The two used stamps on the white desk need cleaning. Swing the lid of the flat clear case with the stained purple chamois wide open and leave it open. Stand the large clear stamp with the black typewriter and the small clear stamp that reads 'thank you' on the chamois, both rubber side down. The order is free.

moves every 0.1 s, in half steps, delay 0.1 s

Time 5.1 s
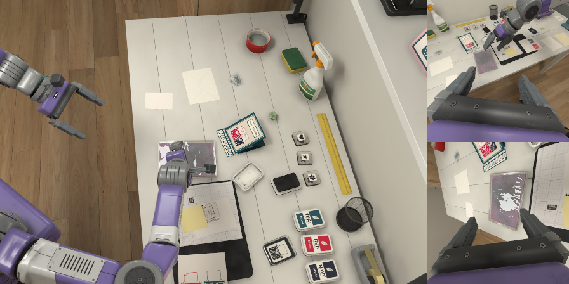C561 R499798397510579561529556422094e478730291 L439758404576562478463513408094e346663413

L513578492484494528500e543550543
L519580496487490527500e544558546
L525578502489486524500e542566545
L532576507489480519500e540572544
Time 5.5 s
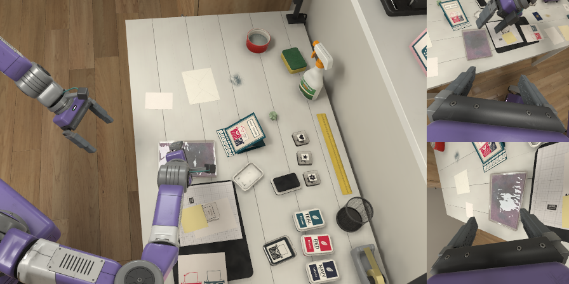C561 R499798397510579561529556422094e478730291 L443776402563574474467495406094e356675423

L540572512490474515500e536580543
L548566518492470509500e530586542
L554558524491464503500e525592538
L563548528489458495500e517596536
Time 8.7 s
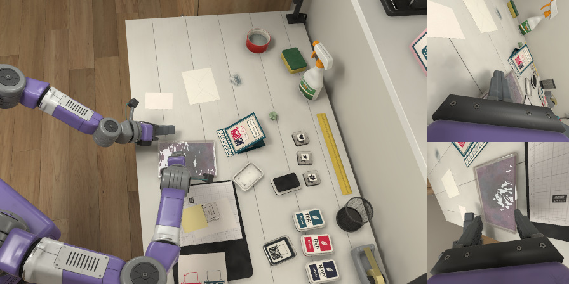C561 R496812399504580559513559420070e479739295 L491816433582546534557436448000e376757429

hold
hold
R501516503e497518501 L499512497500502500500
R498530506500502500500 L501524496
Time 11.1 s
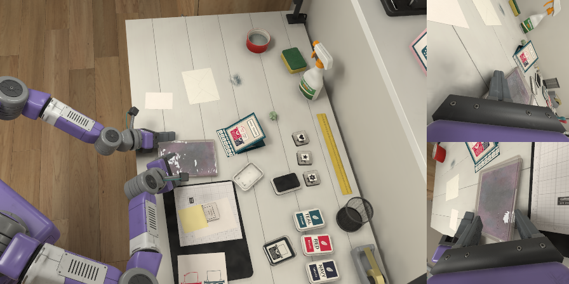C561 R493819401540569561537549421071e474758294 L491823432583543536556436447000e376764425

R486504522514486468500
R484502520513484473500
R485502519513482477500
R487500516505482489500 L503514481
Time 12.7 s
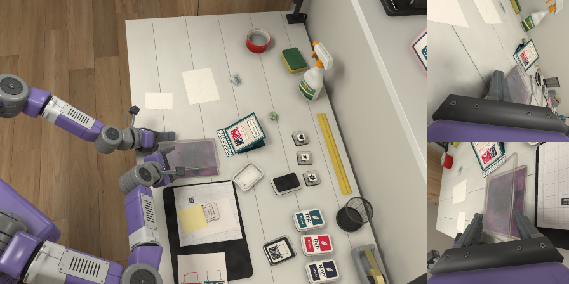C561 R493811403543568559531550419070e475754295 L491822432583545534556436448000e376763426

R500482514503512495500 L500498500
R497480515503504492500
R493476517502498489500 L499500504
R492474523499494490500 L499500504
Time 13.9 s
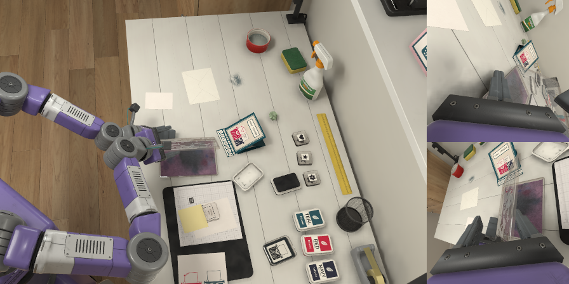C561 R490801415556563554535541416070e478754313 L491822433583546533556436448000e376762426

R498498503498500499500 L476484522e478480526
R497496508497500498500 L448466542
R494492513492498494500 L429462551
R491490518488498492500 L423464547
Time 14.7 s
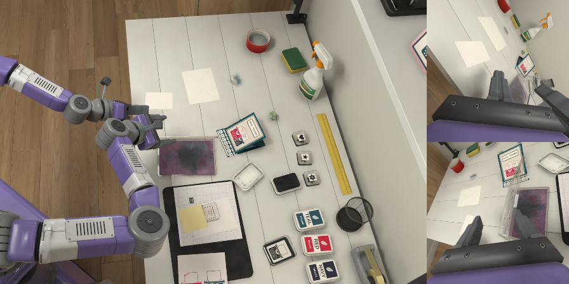C561 R487798423561565546540524412070e479749327 L468809448583545533555437445000e353750443

R492500538470496484500 L452430547519518508500
R493504532470494484500 L458430544521520509500
R498504525470492484500 L466434540519520508500
R501504520470488484500 L472440534517518507500
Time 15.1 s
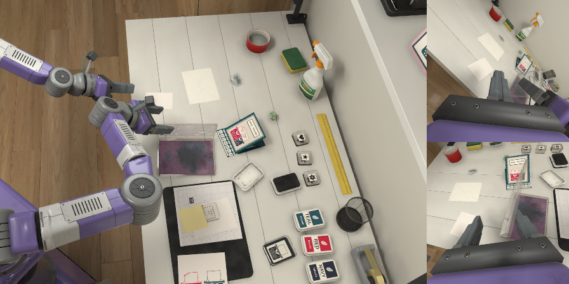C561 R485798432569566531546494411070e475745345 L456792459585546527549451428000e342731448

R504504519471486486500 L474444531517518507500
R504506519473484487500 L476446529516518506500
R505506518475482488500 L474446531516516506500
R505506518475480488500 L475446534517516507500
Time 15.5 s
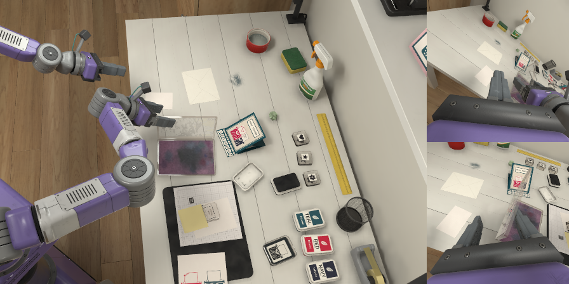C561 R485799436573564525553470421070e471741355 L450780466586547521541462417000e336717447

R507506519475480488500 L476446532517518507500
R506508521476480489500 L474446531517518507500
R502512523476478489500 L476448529516516506500
R499516523475478491500 L477452528514514504500
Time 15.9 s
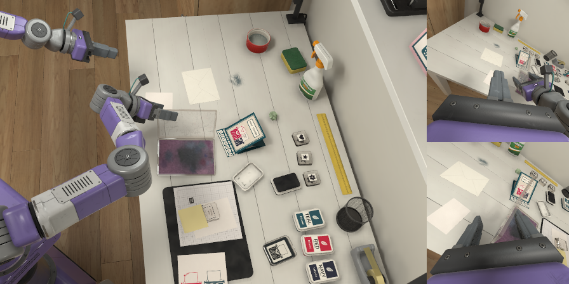C561 R487801441575562524561451438070e468739360 L444768473586549516531476408000e331706445

R495520526475478491500 L482462524512512503500
R494520527475478491500 L486472517509510504500
R496522528475478491500 L494484508
R495522526475478491500
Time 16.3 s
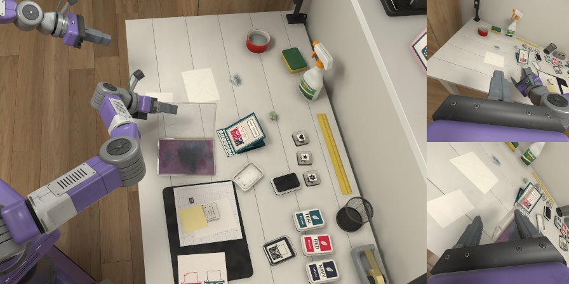C561 R486805447576561525565435460070e463739366 L441760478585550513523485404000e327700443

R493524522475476491500 L500502500
R491524521477476492500
R491524518478478493500 L500500500
R490524515481480492500
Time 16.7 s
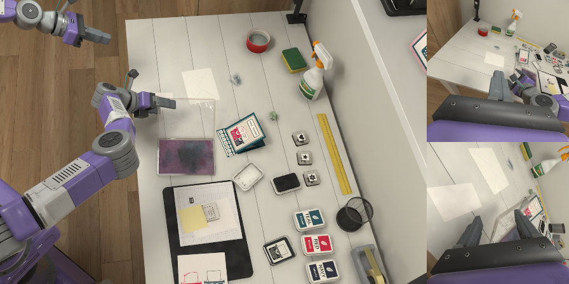C561 R485810451575560527565426482070e458740372 L441760478585550513523485404000e327700443

R485524512484482494500
R478522507486484496500
R478516504492490497500
R478506500
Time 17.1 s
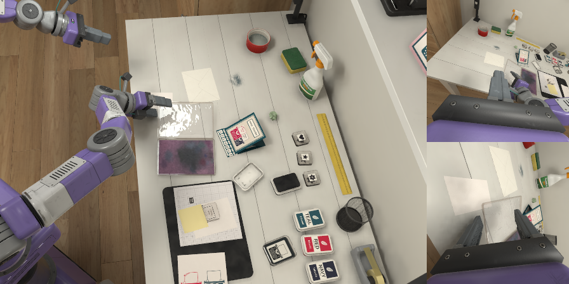C561 R481815454574560529562422502070e455742375 L441760478585550513523485404000e327700443

R475500498
R475498498
R484498499
hold
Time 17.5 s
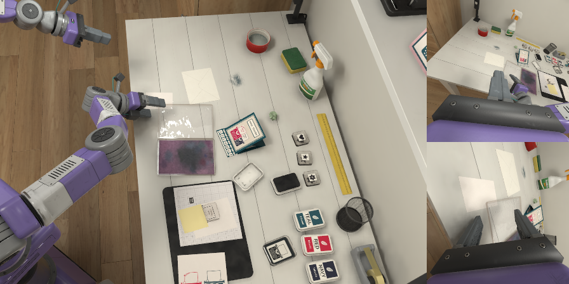C561 R476816454574560530562422503070e454742376 L441760478585550513523485404000e327700443

hold
hold
R496466499500500500511e509486497
R497434493502502501500
R512436467509510504500
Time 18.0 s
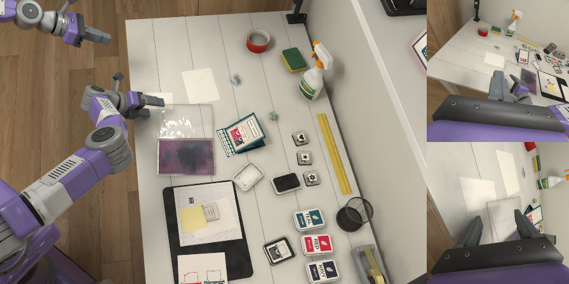C561 R475813454574560530562422503070e455741375 L441760478585550513523485404000e327700443

R528456440518520509500
R538476425521524512500
R542488420524526511500
R543494418525528512500e550500425
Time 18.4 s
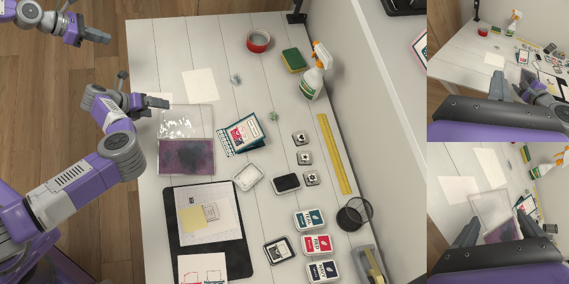C561 R480802442574561528566426486081e465733365 L441760478585550513523485404000e327700443

R543494418525528512500
R543494418524526511500
R541496417523526513500
R543494418523526513500
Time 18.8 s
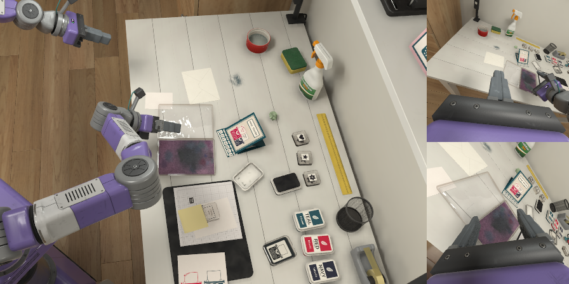C561 R489800424574563525567438459081e475732348 L441760478585550513523485404000e327700443

R542496420525526512500
R542500420525528512500e521504408
R542504420524528511500e514508411
R543508418524526511500e508506409
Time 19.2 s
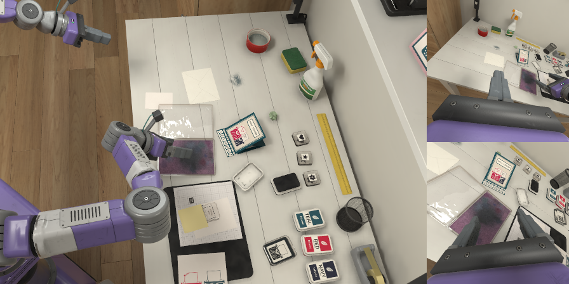C561 R498800406572566522561455435081e481731329 L441760478586550513523485404000e327700443

R543512418524526511500e502510407
R540518419523526513500
R539522420523526513500
R542524420524526511500
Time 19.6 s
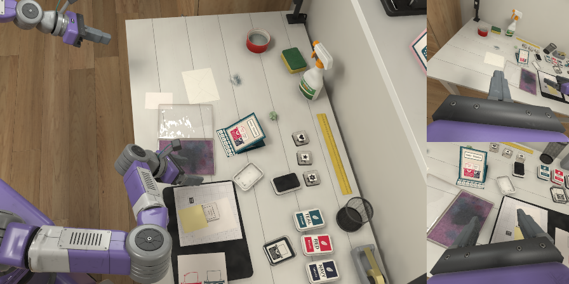C561 R508802387570569520549474417081e482733308 L441760478586550513523485404000e327700443

R540522423524524511500
R533518433521520509500
R527514446516518508500
R519512465511512505500
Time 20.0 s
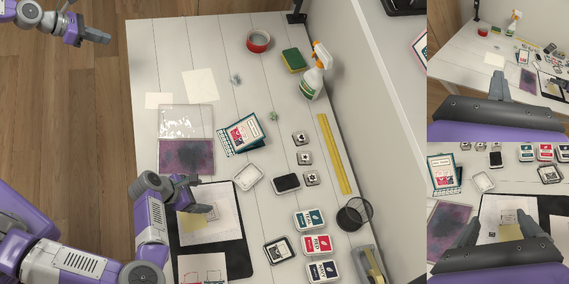C561 R516807371568571520534493406081e478735291 L441760478585550513523485404000e327700443

R512508479506508502500
R505502489503504502500
R502500497
hold
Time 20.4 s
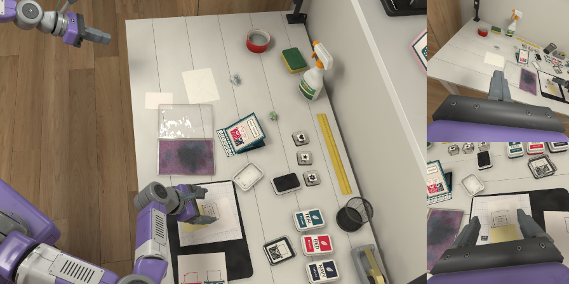C561 R519809365567572520528500404081e476736285 L441760478585550513523485404000e327700443

hold
R515520503
R528540504500502500500e501534513
R526546505e500540514
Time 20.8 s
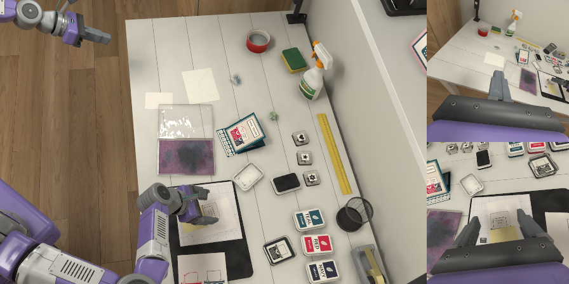C561 R521812365567572519528500404081e476737286 L441760478585550513523485404000e327700443

R515544503500502500500
R504534501
R500526500
R500516500
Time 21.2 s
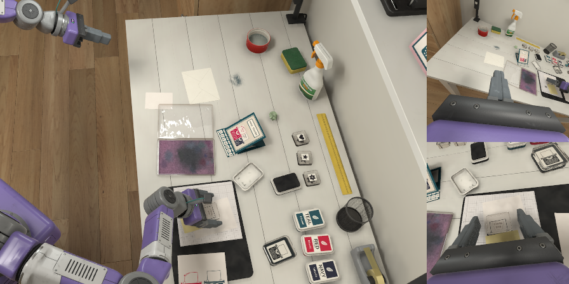C561 R524820366567572518526500404081e476745288 L441760478585550513523485404000e327700443

hold
hold
hold
R500500500500500500463
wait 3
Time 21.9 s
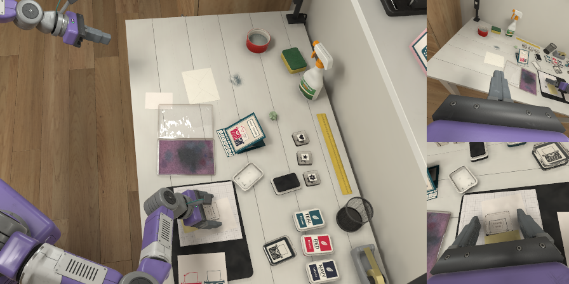C561 R524822366567572519527500404081e476746289 L441760478585550513523485404000e327700443

hold
hold
hold
hold
hold
R500500500500500500490
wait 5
R497470505
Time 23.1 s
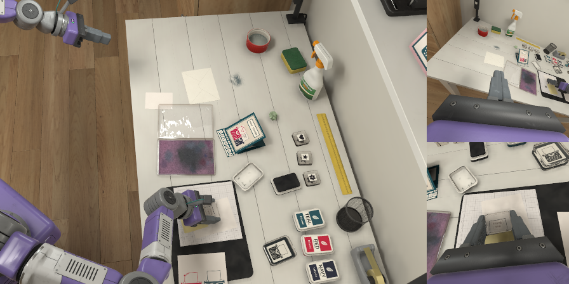C561 R524822366567572519527500404052e476746289 L441760478585550513523485404000e327700443

R489442512500502500500
R479432527498506499500
R468438544498508499500
R457460560500510500500
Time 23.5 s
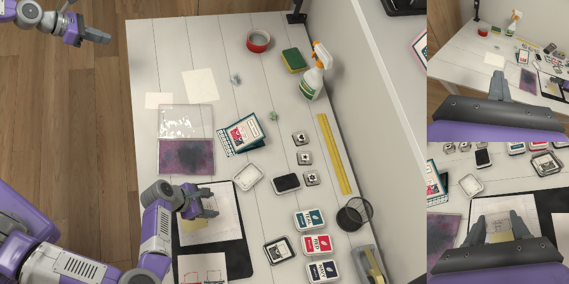C561 R522812369567572517525500403052e477740290 L441760478585550513523485404000e327700443

R449484569500512500500e513526574
R444496573500512500500
R444500576500512500500
R444500576500514500500
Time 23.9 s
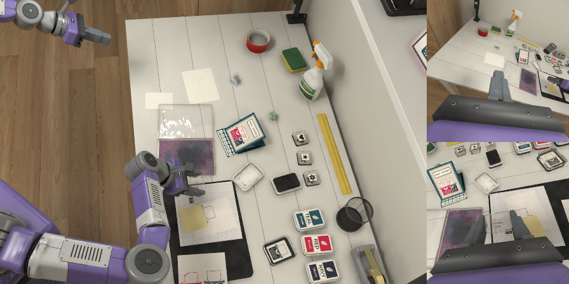C561 R511806383568572512517500401052e480743305 L441760478585550513523485404000e327700443

R444502573500514500500
R445510571500510500500
R449522569500508500500
R456530559500506500500
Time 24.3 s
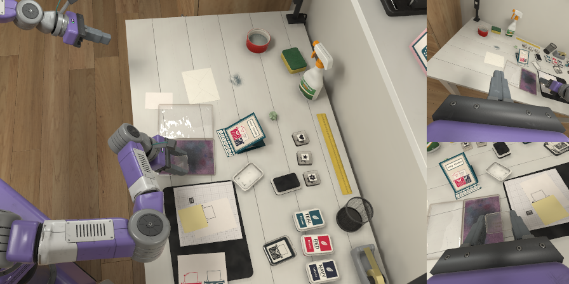C561 R498807400569572505507500400052e479749327 L441760478585550513523485404000e327700443

R466532544501504498500
R482520524
R494506508500500500500
R500500500
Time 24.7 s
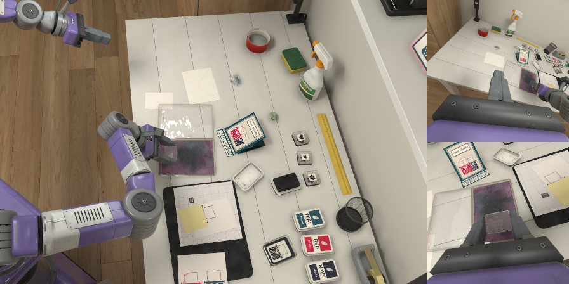C561 R491813410570571503503500400052e474754340 L441760478585550513523485404000e327700443

hold
R500502500
R500516500
R500530500
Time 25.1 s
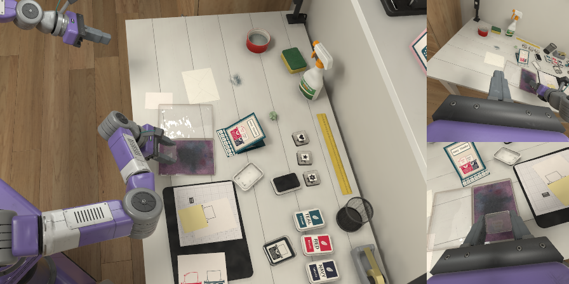C561 R491814410570572502503500400052e474754340 L441760478585550513523485404000e327700443

R500532500
R500528500
R500522500
R500516500
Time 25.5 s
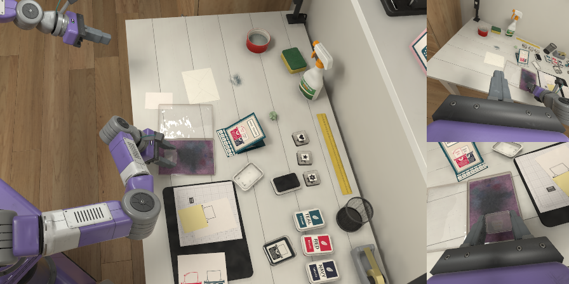C561 R491820410570572502503500400052e473757340 L441760478585550513523485404000e327700443

R500508500
hold
hold
R500500500500500500512
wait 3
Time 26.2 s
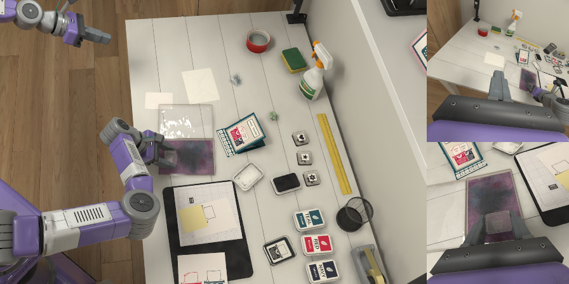C561 R491822410570572503504500400052e472758341 L441760478585550513523485404000e327700443

hold
hold
hold
hold
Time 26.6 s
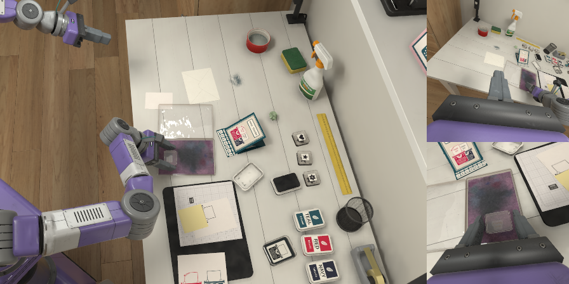C561 R491822410570572503504500400064e472758341 L441760478585550513523485404000e327700443

hold
R501470498500500500530e506492494
R506440494e513476487
R528442473500496500500e524466461
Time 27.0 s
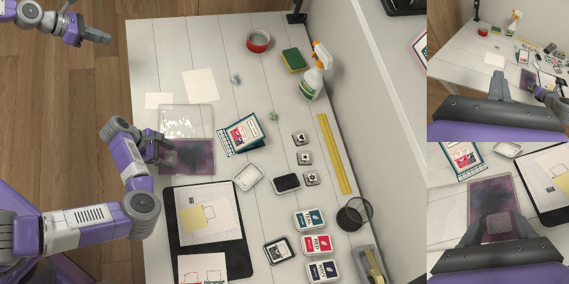C561 R491819410570572503503500400064e473758340 L441760478585550513523485404000e327700443

R551460450500494500500
R567476436501492498500
R572486432499490497500
R571492430499490497500
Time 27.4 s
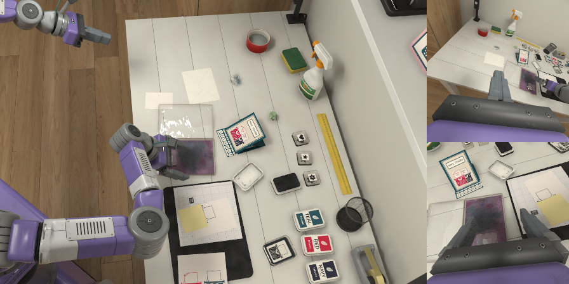C561 R503809399570571506509500400094e478750327 L441760478585550513523485404000e327700443

R570492431501492498500
R573490431501492498500e501474416
R573490431501492498500e496476420
R571492430501490498500
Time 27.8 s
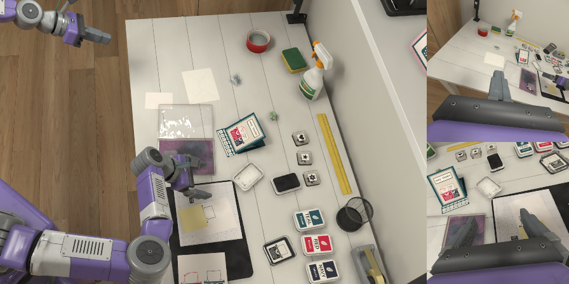C561 R519807383571570511515500401094e480743308 L441760478586550513523485404000e327700443

R571492430499490497500
R573494431501492496500
R572498432502492497500
R571502430501490498500
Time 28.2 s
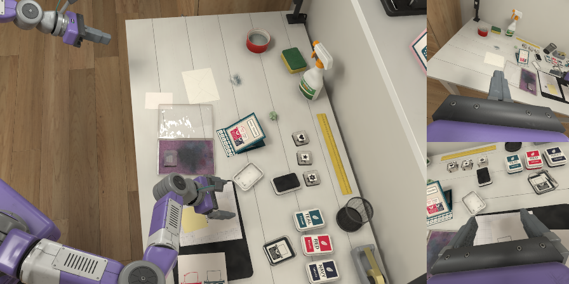C561 R535806368571568517522500403094e478737292 L441760478586550513523485404000e327700443

R571504430501490498500
R571506430499492497500e486494464
R570510431499492497500
R569510433501492498500
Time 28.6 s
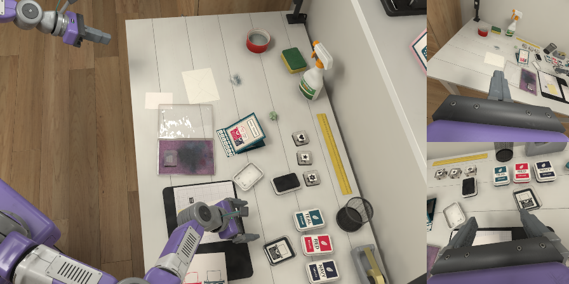C561 R551807352571567522529500404094e475733283 L441760478585550513523485404000e327700443

R567508436501492498500
R556508446501492498500
R542506458499494497500
R529504471499496497500
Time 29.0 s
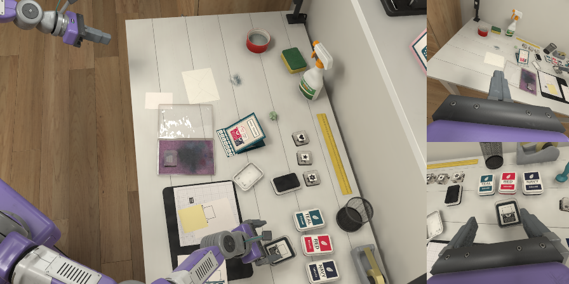C561 R565809339570566526535500406094e474732281 L441760478585550513523485404000e327700443

R518502483
R508502491
hold
hold
